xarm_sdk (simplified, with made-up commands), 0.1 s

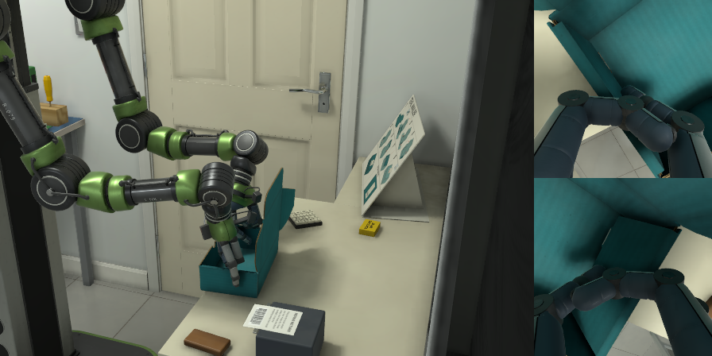R 590 -96 827, 32 -8 -95, 63 -73 27, 9, tips 0 -24 143, 12 -22 98, -12 26 151. L 558 93 815, 30 -12 -95, -55 -83 -8, 0, tips 0 6 143, 12 17 85, -12 -12 146. Base. Camera 1027 -1195 1563, -29 88 -39, 95 32 1
right.set_servo_cartesian([590.4, -95.6, 826.9, 164.0, -10.4, 43.6])
right.set_gripper_position(63)
right.move_thumb(0.0, -24.4, 143.3)
right.move_index(11.5, -21.7, 97.7)
right.move_middle(-11.5, 25.9, 150.6)
left.set_servo_cartesian([558.1, 93.0, 815.0, -175.5, -18.5, -35.2])
left.set_gripper_position(0)
left.move_thumb(0.0, 6.1, 143.3)
left.move_index(11.5, 16.7, 85.2)
left.move_middle(-11.5, -12.1, 146.5)
base.move(0.0, 0.0, 0.0)

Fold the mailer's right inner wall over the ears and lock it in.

right.set_servo_cartesian([593.4, -99.5, 819.6, 158.2, -6.0, 44.4])
right.set_gripper_position(60)
right.move_thumb(0.0, -24.3, 143.9)
right.move_index(11.5, -21.5, 97.7)
left.set_servo_cartesian([557.6, 93.6, 802.4, -175.6, -17.5, -35.2])
left.move_thumb(0.0, -17.6, 127.7)
left.move_index(11.5, 14.8, 98.6)
left.move_middle(-11.5, 5.1, 138.7)
base.move(0.0, -0.1, 0.0)
